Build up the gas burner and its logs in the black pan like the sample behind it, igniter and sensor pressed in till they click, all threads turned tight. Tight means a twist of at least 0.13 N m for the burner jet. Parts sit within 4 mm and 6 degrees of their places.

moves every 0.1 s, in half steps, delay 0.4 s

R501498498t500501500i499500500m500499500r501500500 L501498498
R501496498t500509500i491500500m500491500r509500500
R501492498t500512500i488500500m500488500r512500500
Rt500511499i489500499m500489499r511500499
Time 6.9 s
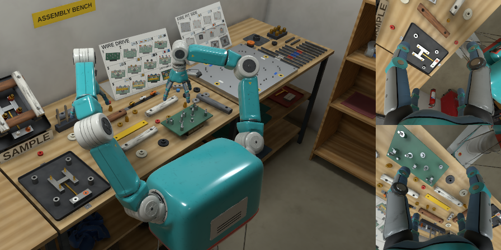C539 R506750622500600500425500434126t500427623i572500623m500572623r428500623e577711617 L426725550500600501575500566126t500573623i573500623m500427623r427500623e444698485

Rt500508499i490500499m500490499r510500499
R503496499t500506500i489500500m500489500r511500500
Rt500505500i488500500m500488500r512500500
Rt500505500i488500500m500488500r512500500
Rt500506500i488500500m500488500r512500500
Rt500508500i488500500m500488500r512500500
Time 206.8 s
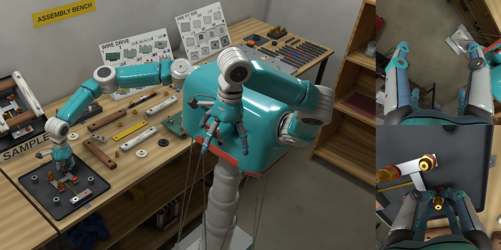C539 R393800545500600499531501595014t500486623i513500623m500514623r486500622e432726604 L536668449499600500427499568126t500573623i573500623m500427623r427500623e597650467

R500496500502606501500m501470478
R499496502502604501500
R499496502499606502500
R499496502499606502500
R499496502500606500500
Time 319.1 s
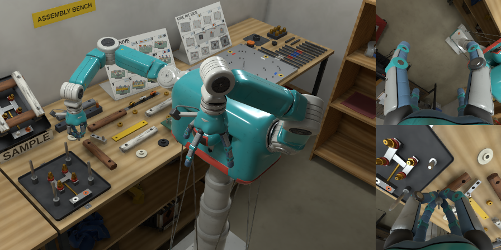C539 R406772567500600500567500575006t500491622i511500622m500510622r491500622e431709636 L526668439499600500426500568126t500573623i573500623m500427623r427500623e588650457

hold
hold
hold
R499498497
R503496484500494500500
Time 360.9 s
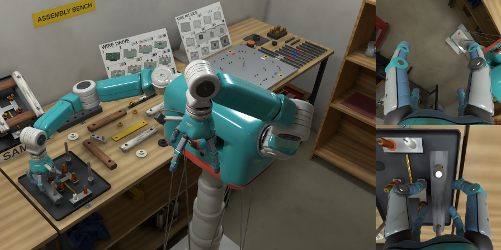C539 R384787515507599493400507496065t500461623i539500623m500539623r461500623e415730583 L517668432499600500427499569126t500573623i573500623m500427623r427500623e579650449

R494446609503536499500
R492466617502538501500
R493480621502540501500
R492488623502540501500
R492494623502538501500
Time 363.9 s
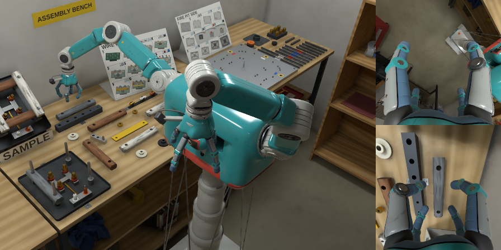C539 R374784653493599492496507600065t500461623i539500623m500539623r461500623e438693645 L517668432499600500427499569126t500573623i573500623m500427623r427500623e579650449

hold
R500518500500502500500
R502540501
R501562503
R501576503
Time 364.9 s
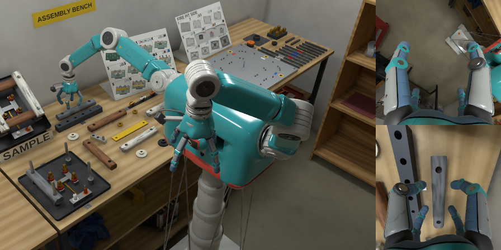C539 R373797653493599492497507600065t500461623i539500623m500539623r461500623e434701644 L517668432499600500427499569126t500573623i573500623m500427623r427500623e579650449

hold
hold
hold
Rt500505500i495500500m500495500r505500500
hold
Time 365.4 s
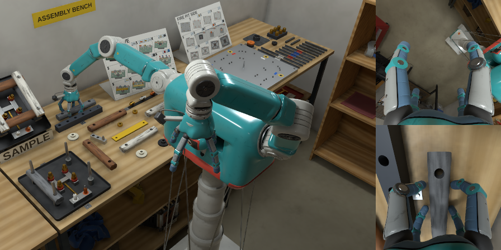C539 R373808653493599492497507600065t500461623i539500623m500539623r461500623e432709643 L517668432499600500427499569126t500573623i573500623m500427623r427500623e579650449

Rm500495500r505500500
Rt500504500i496500500m500495500r505500500
Rt500504500i496500500m500495500r505500500
Rt500504500i496500500m500501500r505500500
Rt500503499i495500499m500494498r506500498
Rt500512496i482500494m500480493r519500493
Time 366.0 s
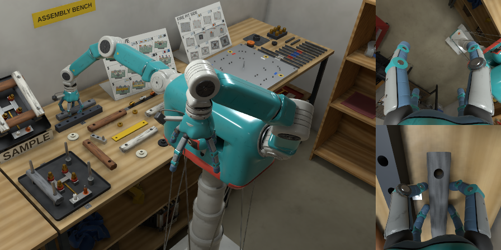C539 R373808653493599492497507600055t500466623i535500623m500535623r466500623e432709643 L517668432499600500427500569126t500573623i573500623m500427623r427500623e579650449

Rt500520492i470500487m500468486r529500486
Rt500522491i468500486m500467485r531500485
R502486501
R502466501i470500486
R499438502
R500416500
R505402489500496500500
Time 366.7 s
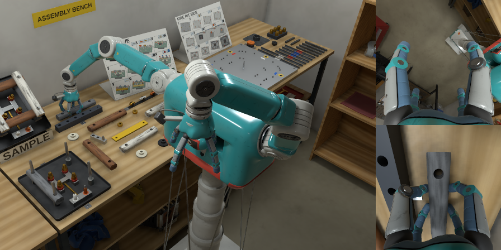C539 R373808653493599492497507600048t500470622i531500622m500531622r470500622e432709643 L517668432499600500427500569126t500573623i573500623m500427623r427500623e579650449

R512396468500486500500
R522410440501476498500
R533440410503464499500
R538464392503456499500
R539478386503452499500e514480502
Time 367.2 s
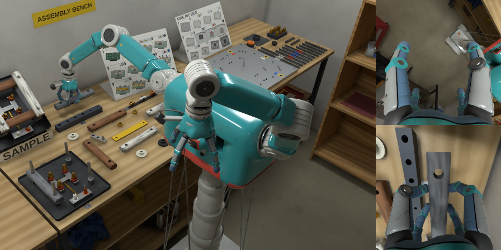C539 R374788651493599492494507600048t500470622i531500622m500531622r470500622e436697644 L517668432499600500427500569126t500573623i573500623m500427623r427500623e579650449

R542482385501452498500
R542484385501454498500
R543484383501452498500
R541484382501452498500
R542484385501452498500
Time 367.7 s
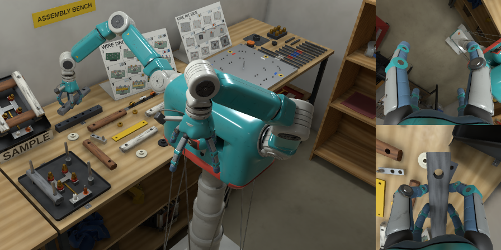C539 R384776624496600492457505590048t500470622i531500622m500531622r470500622e444683645 L517668432499600500427500569126t500573623i573500623m500427623r427500623e579650449

R542484385499452497500
R543484383499452497500
R542484385498454499500
R542484385496454498500
R543484383496452498500
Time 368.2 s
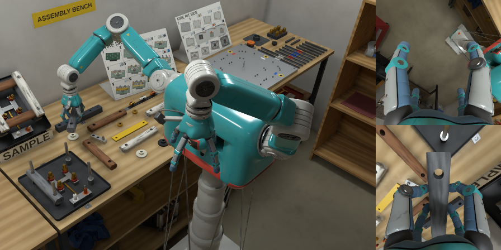C539 R395773592501600493421505561048t500470622i531500622m500531622r470500622e441686643 L517668432499600500427500569126t500573623i573500623m500427623r427500623e579650449

R539484391498454499500e445568436
R535484400498460499500e453552429
R529486419498468499500
R521490446498476499500
R513492471497486501500
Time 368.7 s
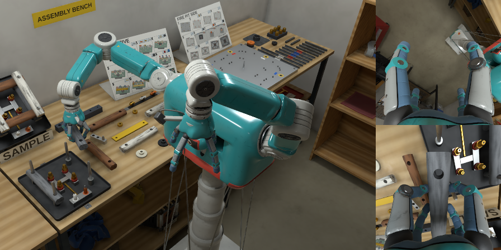C539 R407769560506600492402507520048t500470622i531500622m500531622r470500622e427703634 L517668432499600500427500569126t500573623i573500623m500427623r427500623e579650449

R507494490
hold
hold
hold
hold
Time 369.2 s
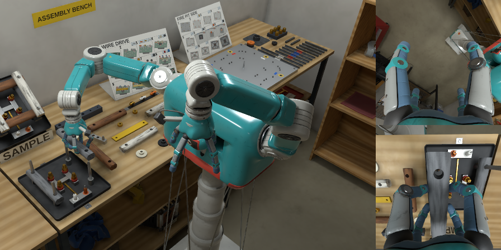C539 R412767543508599492400507496048t500470622i531500622m500531622r470500622e418713620 L517668432499600500427500569126t500573623i573500623m500427623r427500623e579650449

hold
R503496503
hold
hold
hold
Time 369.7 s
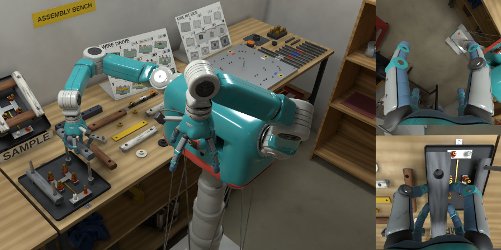C539 R412767543508599492400507496048t500470622i531500622m500531622r470500622e418713620 L517668432499600500427500569126t500573623i573500623m500427623r427500623e579650449

R503510503502500501500
R503524503504500502500
R503526503
R501524503i470501486r530501486
R502520501i470501486r530501486
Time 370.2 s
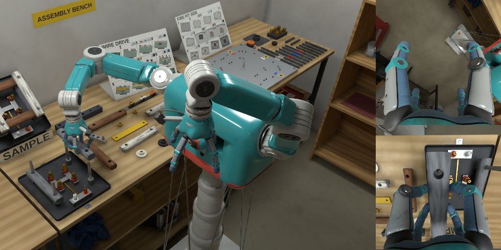C539 R413768543508599492400507496048t500470622i531500622m500531622r470500622e418713620 L517668432499600500427500569126t500573623i573500623m500427623r427500623e579650449

R502514501i470501486r530501486
R502514501i470501486r530501486
R502512501i470501486r530501486
R502504501i470501486r530501486
Ri470501486r530501486
